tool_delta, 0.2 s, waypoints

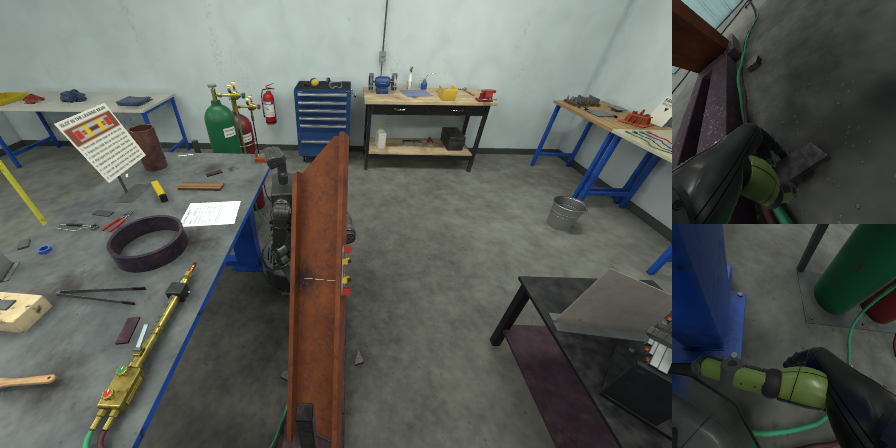R -512 1627 1952, 18 94 -28, -79 31 52, 78, tips 115 6 67, 21 100 125, 4 99 125, -12 100 122, -29 100 105. L -272 1787 1251, 0 99 13, 0 -13 99, 20, tips 15 -22 125, 15 -70 126, 6 -43 74, -10 -40 66, -22 -39 60. Base. Camera 1812, 0 61 79, 100 0 0

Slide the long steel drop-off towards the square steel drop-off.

R499500500500501499499t500499499i500500500m500500500r500500500l500500500 L500500500500500501483t500494500i500501500m500500499r500500499l501500500 B500500500
